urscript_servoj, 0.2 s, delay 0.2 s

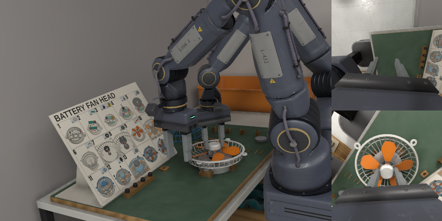R joints -46 43 -24 109 -3 40 72, 397 -30 99, 0 1 -100, 67 74 0, 41. L joints 14 5 13 122 -26 56 -84, 342 260 184, 0 0 -100, 99 -15 0, 47. Torso joints 519. Base. Camera -223 1109 590, 55 -79 -27, -83 -54 -11
servoj([-0.8033, 0.7443, -0.4109, 1.8983, -0.0492, 0.7010, 1.2510]) # right
rq_move(160) # right
servoj([0.2405, 0.0931, 0.2285, 2.1237, -0.4584, 0.9698, -1.4650]) # left
rq_move(146) # left
set_torso([0.519])
set_base([0.000, 0.000, 0.0000])

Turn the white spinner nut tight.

servoj([-0.9312, 0.7956, -0.5802, 1.8973, 0.1337, 0.7055, 1.7757]) # right
rq_move(167) # right
set_base([0.000, 0.000, 0.0001])
